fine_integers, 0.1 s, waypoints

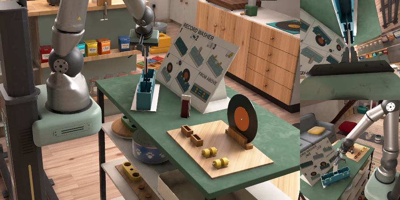R 420 163 969, 30 47 -83, -85 53 0, 5. Base. Camera -353 -1351 1555, 42 80 -43, 89 -46 2
42017,16329,96949,-12582,22768,3807,481,0,0,0

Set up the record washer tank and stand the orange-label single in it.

41906,16774,95647,-12608,22740,3845,0,-2,-53,0
